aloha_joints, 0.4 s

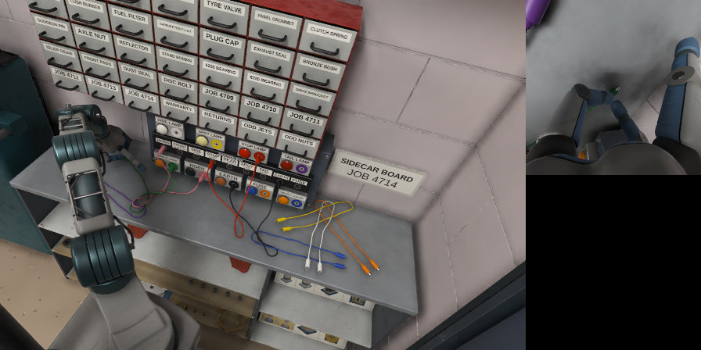R joints -56 11 60 55 30 47 39, 644 456 732, 40 -7 -91, 86 -31 41, 0, tips 0 -12 153, 120 0 142, 0 7 151, -121 0 141. Torso joints 438. Base. Camera -147 -232 1644, 70 12 -70, 30 -94 14
[-0.980, 0.189, 1.040, 0.956, 0.524, 0.824, 0.674, 0.00, 0.000, -0.012, 0.153, 0.120, 0.000, 0.142, 0.000, 0.007, 0.151, -0.121, 0.000, 0.141, 0.438, 0.000, 0.000, 0.000]

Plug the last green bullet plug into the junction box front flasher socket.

[-0.972, 0.184, 1.069, 0.933, 0.513, 0.832, 0.702, 0.12, 0.000, -0.020, 0.157, 0.125, 0.000, 0.138, 0.000, 0.019, 0.157, -0.124, 0.000, 0.138, 0.438, 0.000, 0.000, 0.000]
